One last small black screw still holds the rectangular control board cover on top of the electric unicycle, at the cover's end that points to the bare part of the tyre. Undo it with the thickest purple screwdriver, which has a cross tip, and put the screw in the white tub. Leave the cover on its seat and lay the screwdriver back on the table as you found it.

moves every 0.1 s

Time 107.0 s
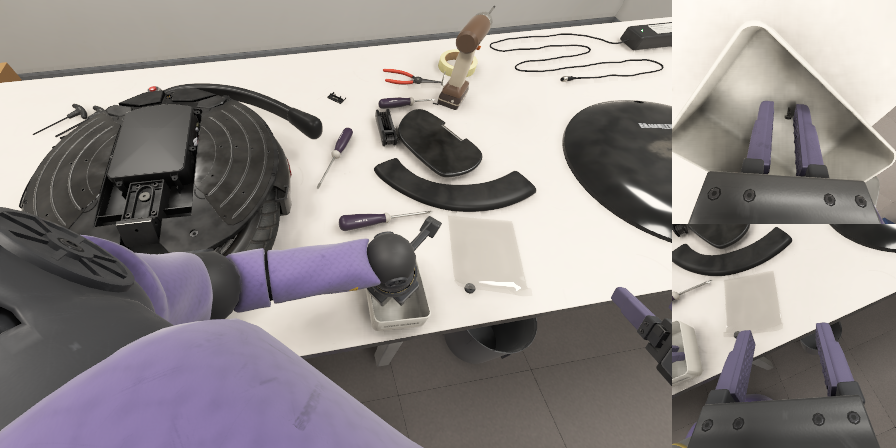C557 R586589284514553584599500483050e565579192 L526640306519597517566500425016e463584283

hold
hold
hold
L498499499
hold
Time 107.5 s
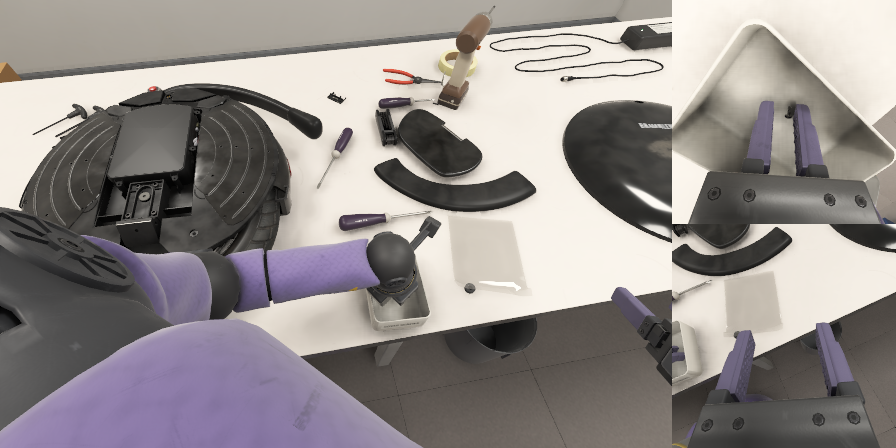C557 R586589284514553584599500483050e565579192 L525640306519597517566500425016e463584283

L498500500
L499500500
hold
hold
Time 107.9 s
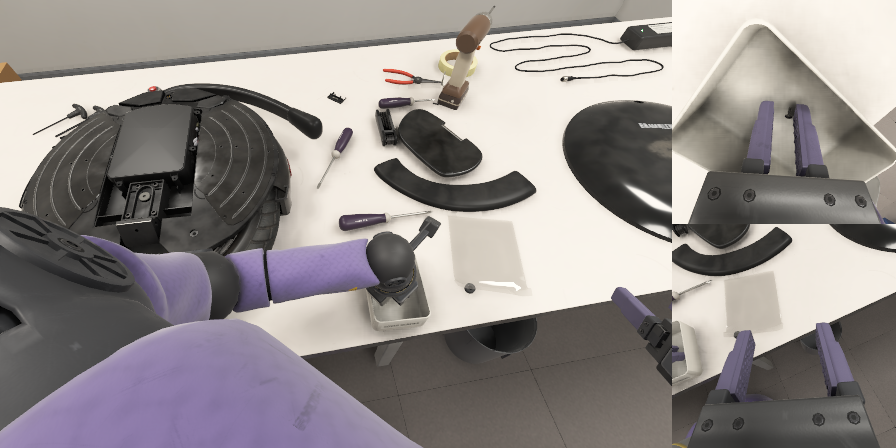C557 R586589284514553584599500483050e565579192 L525640306519597517566500425016e463584283

L499495499
L499488499
L499477500
L499466500500500499540
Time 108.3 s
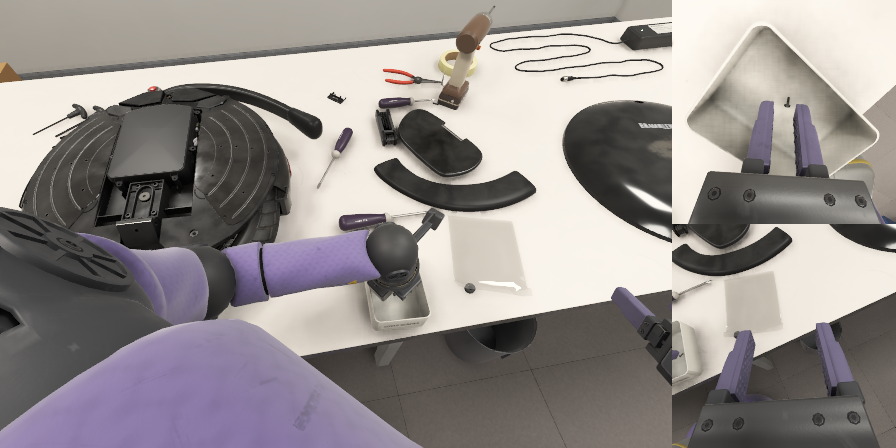C557 R586589284514553584599500483050e565580192 L525632306519597517566500425016e462583284

L499461503502500498540
L498460507504500496540
L497465513506500493539
L497471519508500490500
